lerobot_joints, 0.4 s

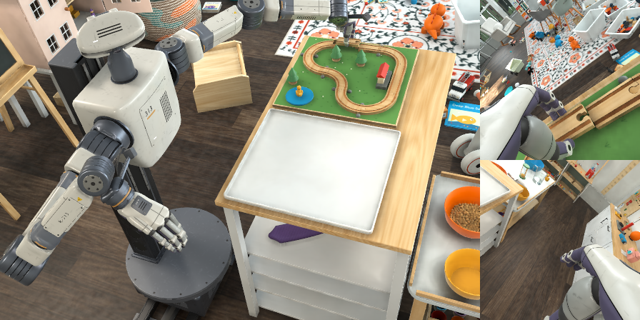R joints -28 80 73 132 91 -98 32, 355 -395 1073, 0 0 -100, 100 0 0, 96, tips 15 -12 123, 21 106 124, 4 106 125, -13 107 122, -28 104 102. L joints 92 66 -110 42 67 -65 76, 514 791 847, 1 1 -100, 0 -100 -1, 35, tips 16 -22 124, 23 -72 125, 7 -72 125, -10 -43 56, -22 -42 50. Torso joints 603. Base. Camera 920 -946 2069, -34 60 -72, 92 37 -13
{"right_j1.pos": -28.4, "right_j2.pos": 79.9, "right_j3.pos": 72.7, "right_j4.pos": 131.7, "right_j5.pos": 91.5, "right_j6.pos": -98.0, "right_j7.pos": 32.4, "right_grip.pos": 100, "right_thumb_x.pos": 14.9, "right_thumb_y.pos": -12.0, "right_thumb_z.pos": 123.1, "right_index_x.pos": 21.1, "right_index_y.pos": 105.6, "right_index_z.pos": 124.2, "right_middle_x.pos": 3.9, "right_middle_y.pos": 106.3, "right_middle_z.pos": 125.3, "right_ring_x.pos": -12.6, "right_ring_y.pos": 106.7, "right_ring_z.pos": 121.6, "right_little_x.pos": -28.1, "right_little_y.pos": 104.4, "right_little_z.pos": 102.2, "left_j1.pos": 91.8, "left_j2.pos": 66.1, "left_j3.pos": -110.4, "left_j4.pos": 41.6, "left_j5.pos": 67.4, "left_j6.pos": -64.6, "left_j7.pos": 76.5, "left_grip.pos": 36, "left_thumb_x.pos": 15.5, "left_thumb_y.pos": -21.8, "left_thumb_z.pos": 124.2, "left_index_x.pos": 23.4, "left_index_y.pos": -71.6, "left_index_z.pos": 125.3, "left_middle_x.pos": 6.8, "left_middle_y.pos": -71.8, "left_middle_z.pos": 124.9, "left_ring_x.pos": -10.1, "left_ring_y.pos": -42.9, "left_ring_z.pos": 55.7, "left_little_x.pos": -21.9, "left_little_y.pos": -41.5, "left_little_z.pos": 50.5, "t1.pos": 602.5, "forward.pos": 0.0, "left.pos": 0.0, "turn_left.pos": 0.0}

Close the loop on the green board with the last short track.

{"right_j1.pos": -28.4, "right_j2.pos": 79.9, "right_j3.pos": 72.7, "right_j4.pos": 131.7, "right_j5.pos": 91.5, "right_j6.pos": -98.0, "right_j7.pos": 32.4, "right_grip.pos": 100, "right_thumb_x.pos": 14.9, "right_thumb_y.pos": -12.0, "right_thumb_z.pos": 123.1, "right_index_x.pos": 21.1, "right_index_y.pos": 105.6, "right_index_z.pos": 124.2, "right_middle_x.pos": 3.9, "right_middle_y.pos": 106.3, "right_middle_z.pos": 125.3, "right_ring_x.pos": -12.6, "right_ring_y.pos": 106.7, "right_ring_z.pos": 121.6, "right_little_x.pos": -28.1, "right_little_y.pos": 104.3, "right_little_z.pos": 102.2, "left_j1.pos": 92.3, "left_j2.pos": 69.1, "left_j3.pos": -110.0, "left_j4.pos": 46.5, "left_j5.pos": 65.7, "left_j6.pos": -62.3, "left_j7.pos": 79.4, "left_grip.pos": 21, "left_thumb_x.pos": 17.1, "left_thumb_y.pos": -38.9, "left_thumb_z.pos": 120.2, "left_index_x.pos": 22.4, "left_index_y.pos": -62.0, "left_index_z.pos": 123.4, "left_middle_x.pos": 6.4, "left_middle_y.pos": -63.3, "left_middle_z.pos": 122.3, "left_ring_x.pos": -10.2, "left_ring_y.pos": -43.2, "left_ring_z.pos": 55.6, "left_little_x.pos": -21.1, "left_little_y.pos": -40.6, "left_little_z.pos": 51.2, "t1.pos": 602.5, "forward.pos": 0.0, "left.pos": -0.2, "turn_left.pos": 0.0}
